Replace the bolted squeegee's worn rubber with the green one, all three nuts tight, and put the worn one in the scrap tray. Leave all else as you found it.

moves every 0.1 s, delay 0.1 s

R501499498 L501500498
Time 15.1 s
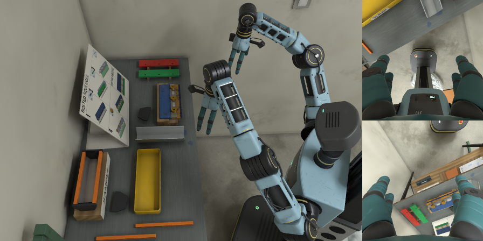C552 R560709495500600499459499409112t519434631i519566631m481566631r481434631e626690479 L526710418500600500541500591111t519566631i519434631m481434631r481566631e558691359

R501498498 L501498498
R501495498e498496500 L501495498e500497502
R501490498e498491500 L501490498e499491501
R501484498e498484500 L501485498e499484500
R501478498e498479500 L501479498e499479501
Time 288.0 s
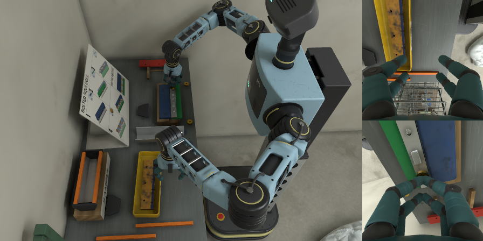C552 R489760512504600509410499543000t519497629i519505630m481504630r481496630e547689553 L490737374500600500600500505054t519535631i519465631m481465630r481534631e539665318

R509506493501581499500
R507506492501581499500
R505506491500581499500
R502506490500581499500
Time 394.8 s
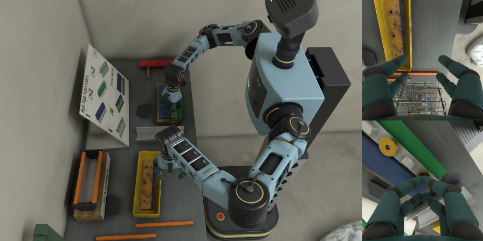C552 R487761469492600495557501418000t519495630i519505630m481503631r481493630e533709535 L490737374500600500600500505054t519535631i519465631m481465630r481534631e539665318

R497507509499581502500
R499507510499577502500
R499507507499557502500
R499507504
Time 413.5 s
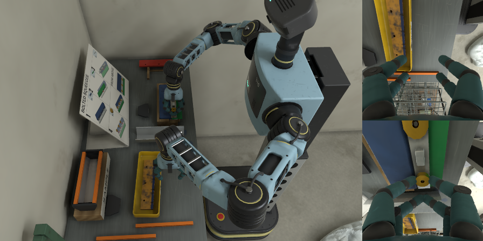C552 R490764467499597474600500497018t519483630i519517630m481506626r481495626e539708540 L490737374500600500600500505054t519535631i519465631m481465630r481534631e539664317

R500500500500512500500
R498500500500525501500
R497500501500535501500
R496500501500538501500
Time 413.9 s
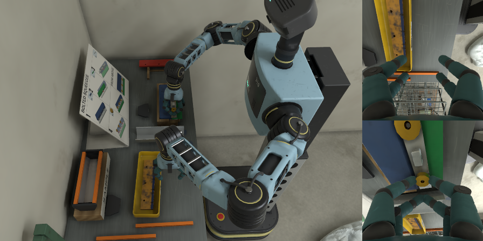C552 R489764467494597475597500477018t519483630i519517630m481506626r481495626e540708541 L490737374500600500600500505054t519535631i519465631m481465630r481534631e539664317

R496500502500539500500i500471485r500515491
R497500502500537500500
R498500502500528501500
hold
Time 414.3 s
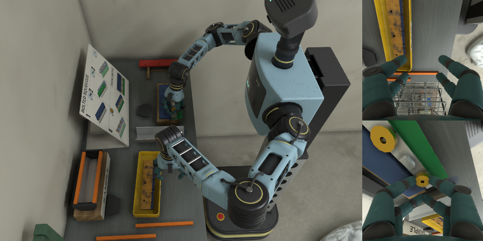C552 R488764467485597480580500440018t518482630i519517630m481506626r481495626e541710541 L490737374500600500600500505054t519535631i519465631m481465630r481534631e539664317

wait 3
R500500500
Rt500510497i500485494m500492496r500508496
Rt500499500i500499500m500501500r500501500
Rt500498500i500502500m500502500r500498500
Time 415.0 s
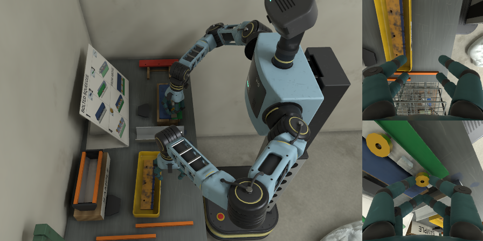C552 R487764468483597481577501436020t517482630i519518630m481507627r481495626e541710541 L490737374500600500600500505054t519535631i519465631m481465630r481534631e539664317

Rt500496500i500504500m500504500r500496500
Rt501491500i500509500m500512502r500486502
Rt501491500i500510500m500515503r500483503
Rt501495500i500507500m500514503r500484503
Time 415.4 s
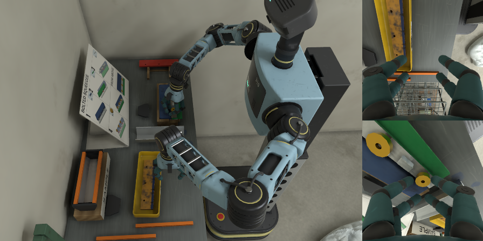C552 R487764468483597481577501436036t518473631i519526630m481517628r481484628e541710540 L490737374500600500600500505054t519535631i519465631m481465630r481534631e539664317

Ri500502501m500510503r500489503
Rm500506502
Rm500504501r500496501
R501493500
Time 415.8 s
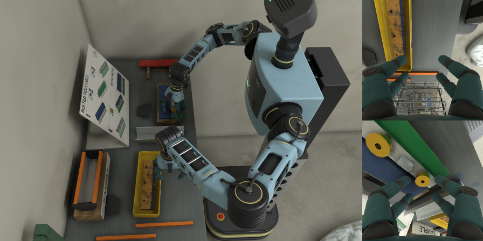C552 R487764468483597481577501436040t519472630i519528631m481526631r481473631e541710541 L490737374500600500600500505054t519535631i519465631m481465630r481534631e539664317

R501482500t500500501
R504468501500500499500m500501500e493488504
R508457504502500498500
R515452507505500496500
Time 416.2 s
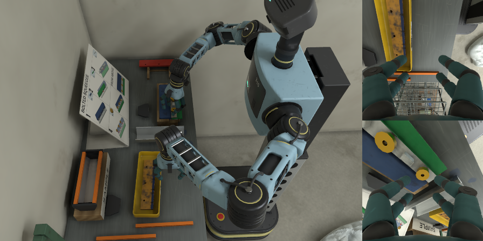C552 R488755468483597481577501436040t519472631i519528631m481528631r481472631e540707542 L490737374500600500600500505054t519535631i519465631m481465630r481534631e539665317

R522453511507500493500
R525459513508500492500
R523468512508500493500
R517479509506500495500
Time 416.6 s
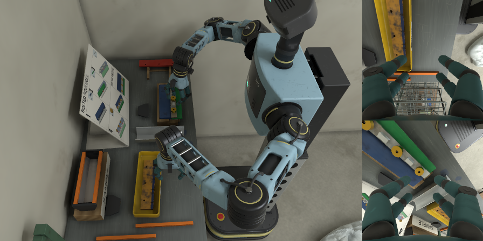C552 R495742472490599489577501436040t519472631i519528631m481528631r481472631e538702543 L490737374500600500600500505054t519535631i519465631m481465630r481534631e539665317

R510489505504500496500
hold
hold
hold
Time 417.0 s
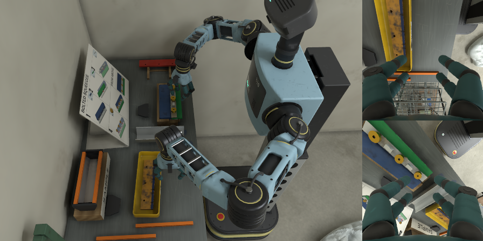C552 R497739473493599492577500436040t519472631i519528631m481528631r481472631e537702543 L490737374500600500600500505054t519535631i519465631m481465630r481534631e539665317

hold
hold
hold
hold
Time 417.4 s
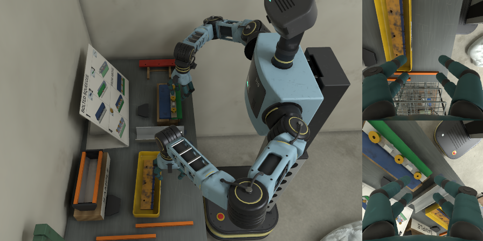C552 R497739473493599492577500436040t519472631i519528631m481528631r481472631e537702543 L490737374500600500600500505054t519535631i519465631m481465630r481534631e539665317

hold
hold
hold
hold
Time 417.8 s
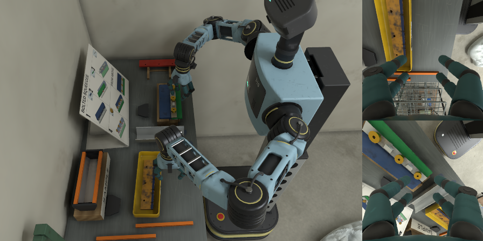C552 R497739473493599492577500436040t519472631i519528631m481528631r481472631e537702543 L490737374500600500600500505054t519535631i519465631m481465630r481534631e539665317

done
